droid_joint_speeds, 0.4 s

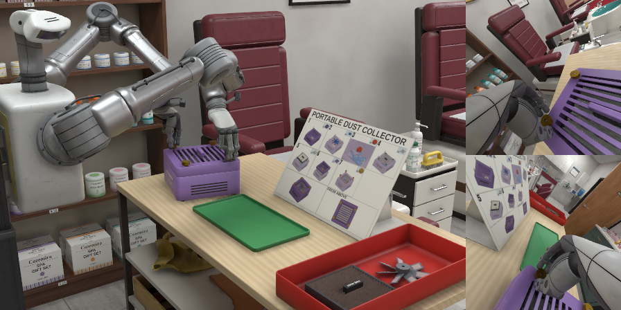R joints 111 20 -112 62 -67 102 -25, 616 -28 135, 0 0 -100, -23 -97 0, 17, tips 16 33 134, 26 67 135, 6 67 135, -11 45 62. L joints 117 54 -112 118 -100 80 -48, 529 183 137, 0 -2 -100, -69 -73 1, 27, tips 15 -29 134, 26 -71 135, 7 -72 135, -11 -47 60. Torso joints 644. Base. Camera -277 -1427 669, 52 80 -31, 84 -55 -1

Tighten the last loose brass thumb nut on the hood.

[-0.33, 0.03, 0.08, -0.60, 0.85, 0.27, 1.54, 0.98, 0.000, 0.000, 0.000, 0.000, 0.000, 0.000, 0.000, 0.000, 0.000, -0.003, 0.005, -0.002, -0.16, -0.28, -0.04, -0.73, 1.00, 0.54, 1.24, 0.72, 0.000, 0.000, 0.000, 0.000, -0.002, 0.000, 0.000, 0.000, 0.000, 0.000, 0.008, 0.017, -0.002, 0.000, 0.000, 0.000]
